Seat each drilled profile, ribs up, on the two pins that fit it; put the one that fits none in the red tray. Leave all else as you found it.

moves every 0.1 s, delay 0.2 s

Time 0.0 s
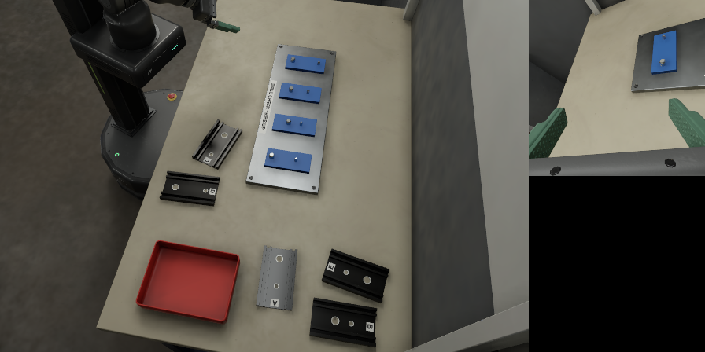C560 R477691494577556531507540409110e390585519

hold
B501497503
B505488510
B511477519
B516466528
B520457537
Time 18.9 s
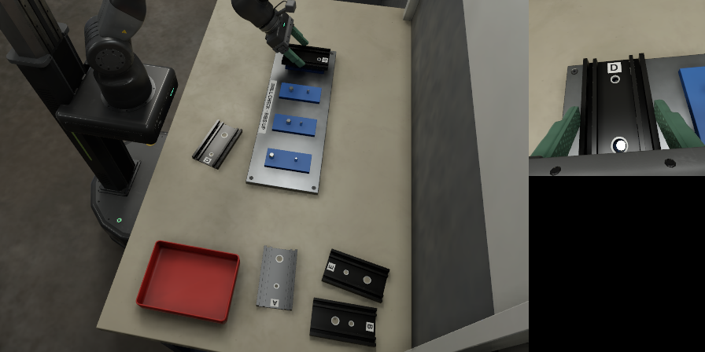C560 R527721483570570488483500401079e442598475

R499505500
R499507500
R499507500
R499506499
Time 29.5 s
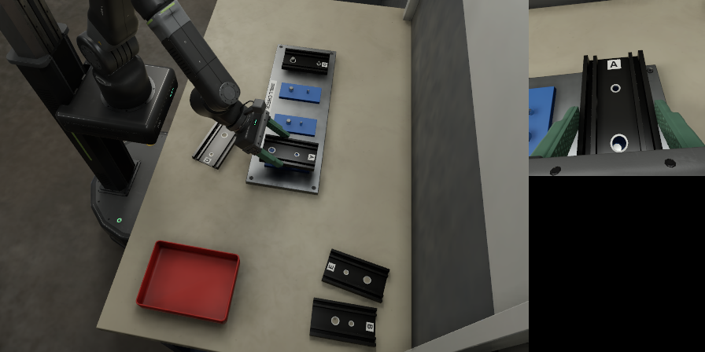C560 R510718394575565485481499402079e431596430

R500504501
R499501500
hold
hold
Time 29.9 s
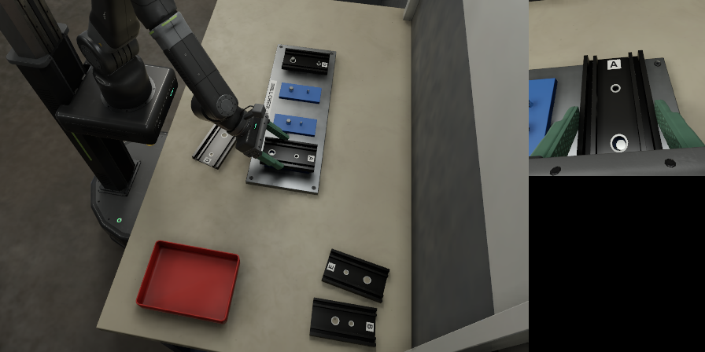C560 R510722395575565486482500402079e434599427

hold
R500499501500499500500
R500499500
R499501500
R499503501
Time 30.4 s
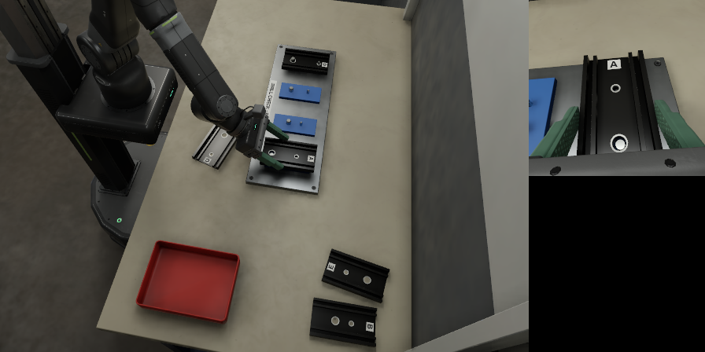C560 R510722395575565487483500401079e434599426

R499505501
R499506500
R499506501
R500505501
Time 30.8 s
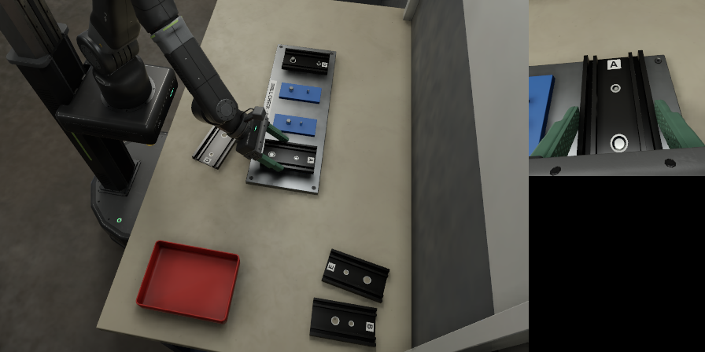C560 R510724395575565487483500401079e435600425

R499503501
hold
hold
R499499501499500500518
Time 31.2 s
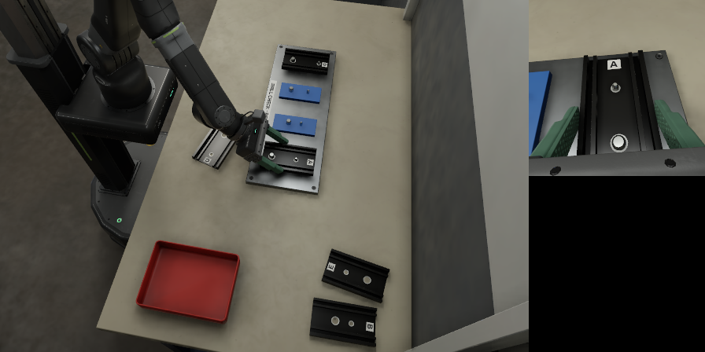C560 R510727395575564487483500401079e436601423

hold
hold
hold
hold
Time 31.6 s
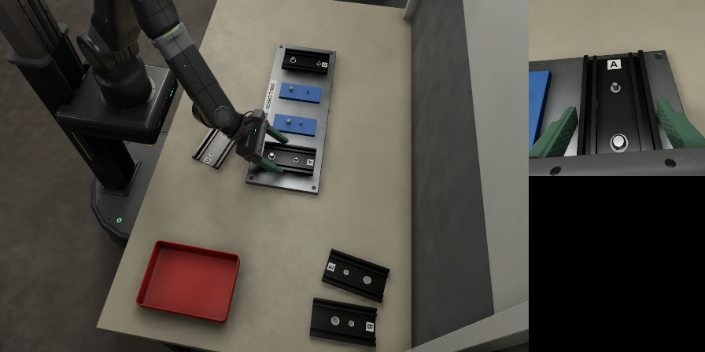C560 R510727395575564487483499401096e436601423

hold
R500493501
R500485499
R501477493
R503474484
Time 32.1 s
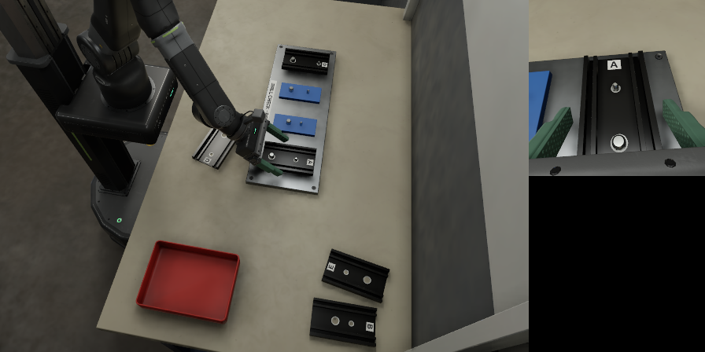C560 R510726395575564487483499401097e436601424

R506479469500500499500
R509487456
R510494450500500499500
R510498450500500499512
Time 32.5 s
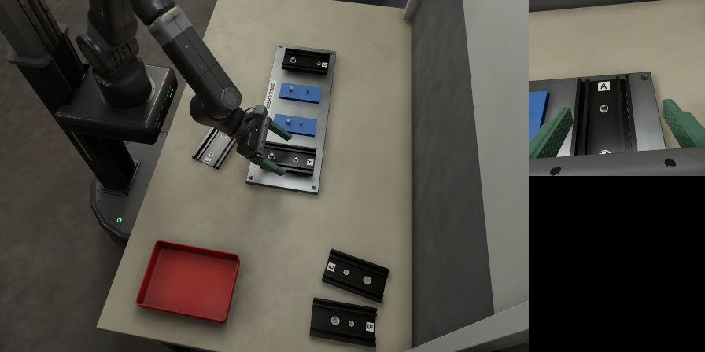C560 R512716387576564487483500401097e431597427

R510499450499500499500
R510499450499501498500
R509499451
R509499451499500498500
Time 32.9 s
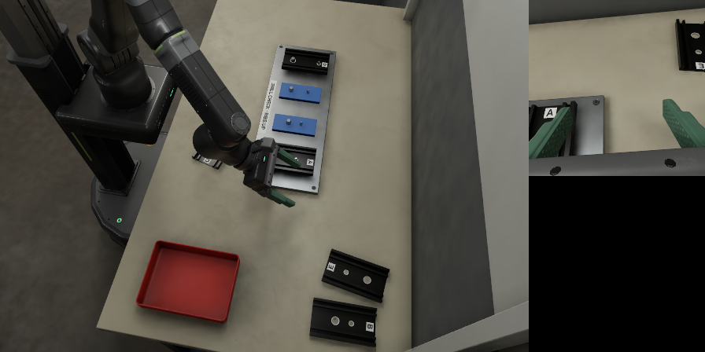C560 R517715364577563488484500401097e435603417

R510499451
R510500450
R510500451500500498500
R509501451
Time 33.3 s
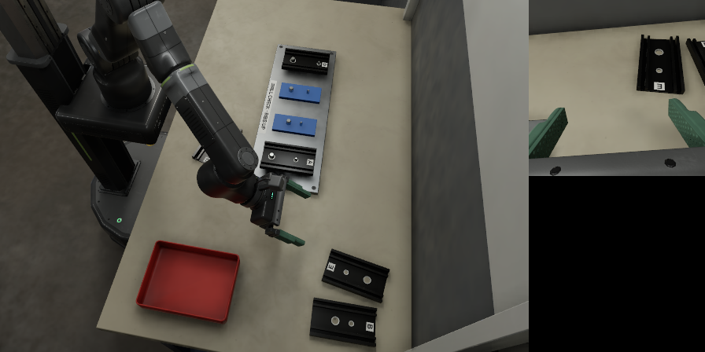C560 R522715342578561487484500401109e439612405

R509502451499501498500
R510503451
R510504452
R509504455499500498500
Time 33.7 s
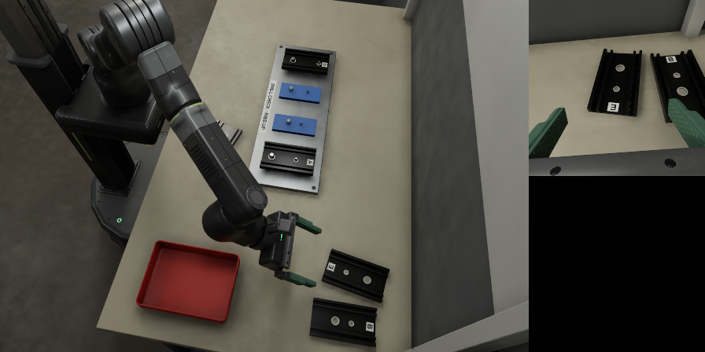C560 R527716320579560487484500401109e442624393

R507503462
R505502471
R504501480
R502500488
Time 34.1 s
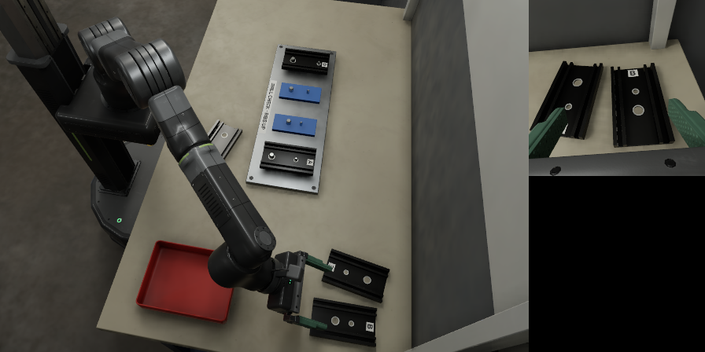C560 R531718300580558487484500401109e446640382

R500499495
hold
R500499501500500499500
hold
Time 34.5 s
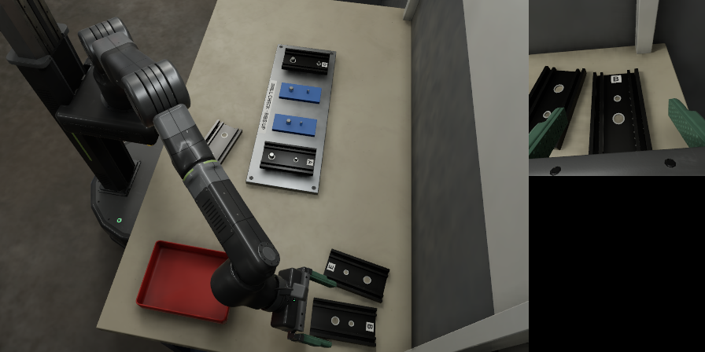C560 R532719293580558487484500401109e447647379

hold
R505502500
R511507499
R518514499
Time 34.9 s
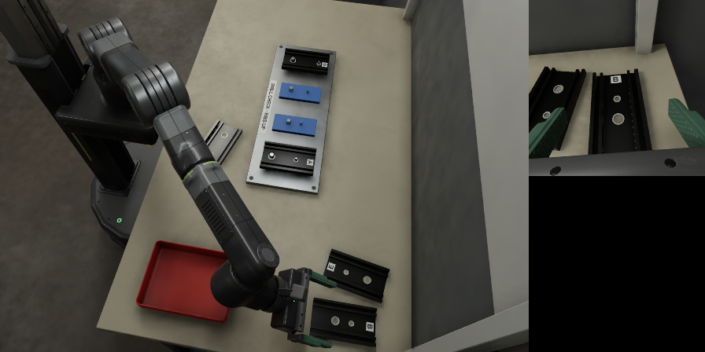C560 R533719293581557487484500401109e446647379

R521518498
R518519499
R510517500
R503512500
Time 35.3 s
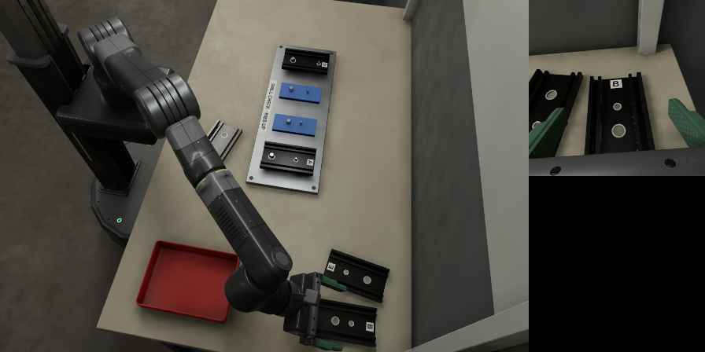C560 R540725292581558487484500401109e451656377

R500508501
R499504501
hold
R499499501
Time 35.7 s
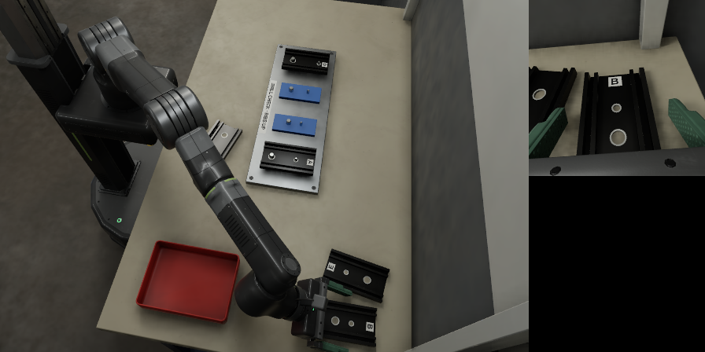C560 R543731292581557487484500401109e453662376

hold
R499499501499501500460
R499499501499501500460
R500498501500500500460
R500498501500500500460
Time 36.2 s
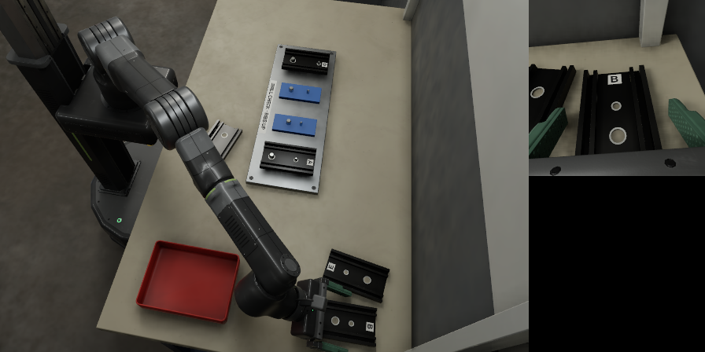C560 R543732292581557486483500401109e453662377

R499499501500500500478
hold
hold
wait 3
R499490501
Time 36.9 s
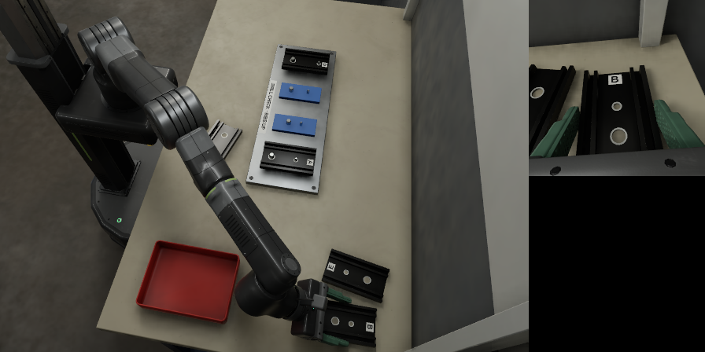C560 R543732292581557486483500401079e453662377

R499480503
R499467508
R497461517
R494466531
R492477545
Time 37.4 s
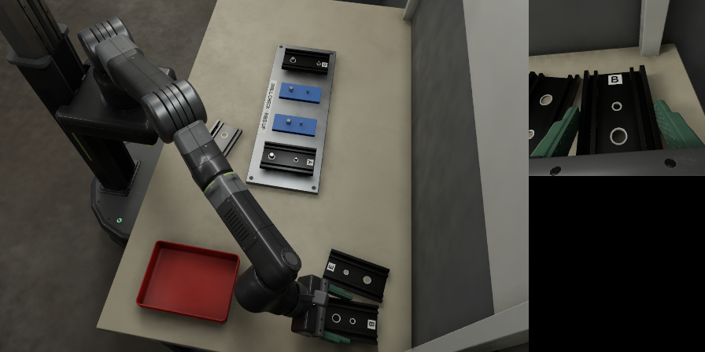C560 R543725293581557486483500401079e453656378

R492488552
R491495553
R491498553
R491499554
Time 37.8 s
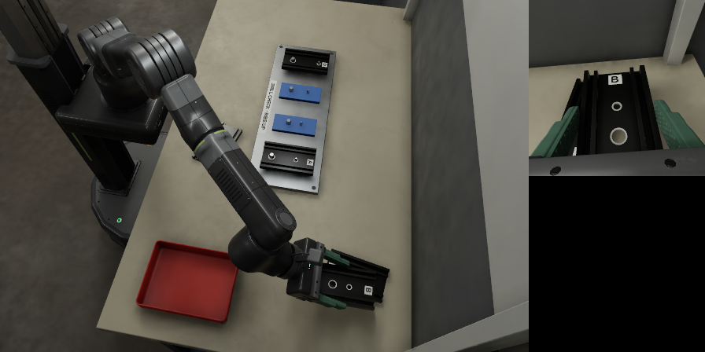C560 R540714310581557486483500401079e449634389

R491499554
R491499554
R491498553
R491499553
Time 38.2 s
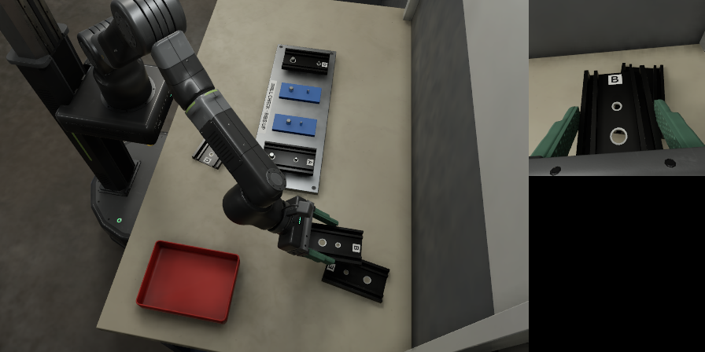C560 R536714333581557486483500401079e446620401

R491499554
R491499554
R491498554
R491499553
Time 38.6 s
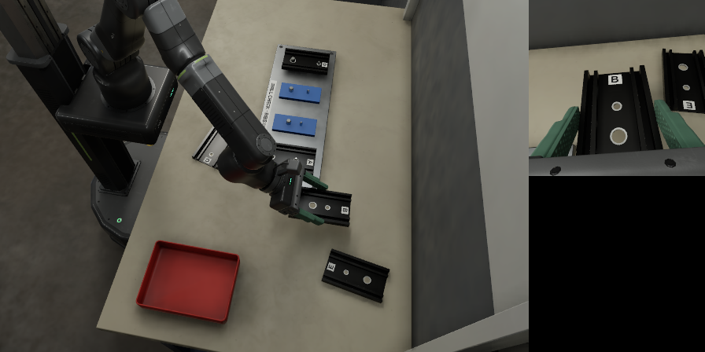C560 R531714357581557486483500401079e442610412

R491499553
R491499553
R491499553
R491499554
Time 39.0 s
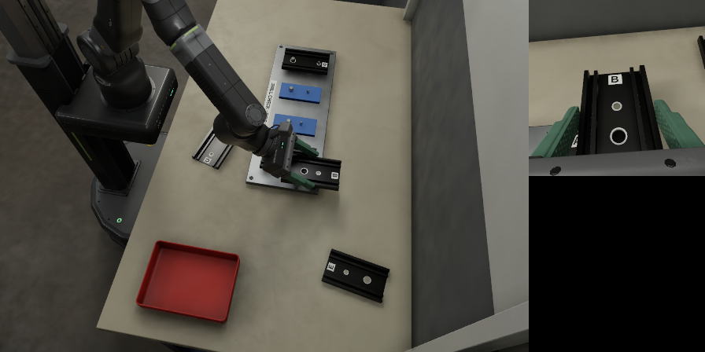C560 R527714380581558486483500401079e439603423

R491499554
R491500553
R492502549
R492505543500500499500
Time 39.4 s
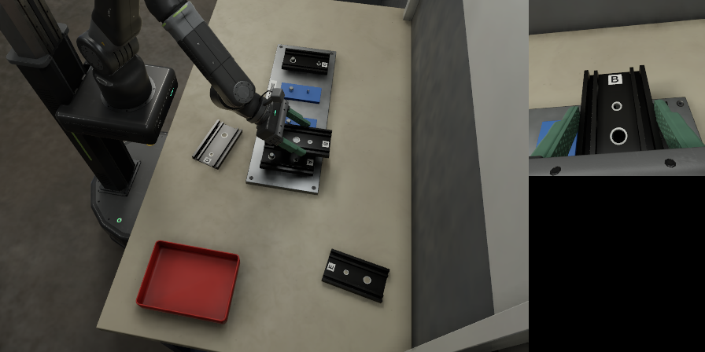C560 R523714403580558486483500402079e435598432

R494509532
R497511520
R499511509
R499510503
